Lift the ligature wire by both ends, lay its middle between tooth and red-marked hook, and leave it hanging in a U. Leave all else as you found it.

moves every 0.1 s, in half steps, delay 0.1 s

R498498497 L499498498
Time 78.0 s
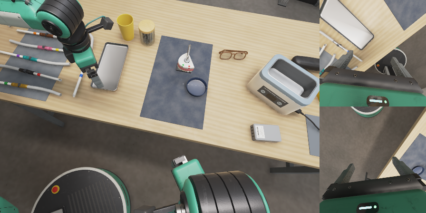C569 R518611238500600499459501591110e520569147 L449625329501600499541499409110e359584349

R499502498 L499502498
R499514498e500518503 L498514497e503514500
R500530497e500534503 L499528496e504532499
R499544496e501548502 L500542497e506546501
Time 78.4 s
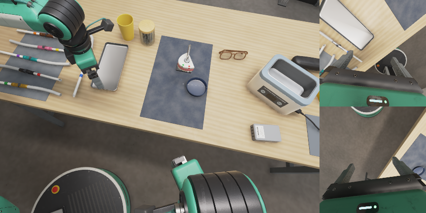C569 R518615238500600499459501591110e520573147 L449628329501600499541499409110e359587349

R500552497e501550502 L500550497e504546502
R499550498e501550502 L499550498e503544500
R498546497e501548502 L499546498e503544500
R498538497e501544502 L499540498e503542500
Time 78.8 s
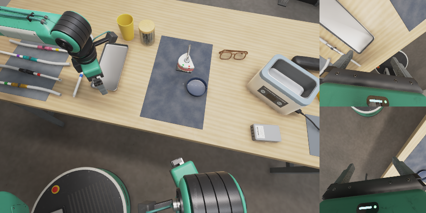C569 R518625238500600499459501591110e520583147 L449639329501600499541499409110e359597349

R499536498e500542503 L498536497e503538500
R499540498e500544503 L500536497e503540500
R499542496e500546503 L500540497e506542501
R499538496e500544503 L499540498e506544501
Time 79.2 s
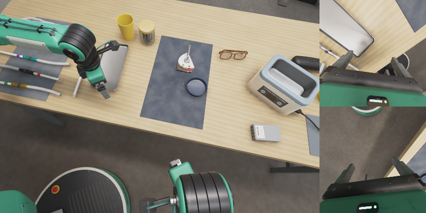C569 R518634238500600499459501591110e520592147 L449648329501600499541499409110e359606349

R499528498e498538504 L499528498e504540499
R499514498 L498514497
hold
hold
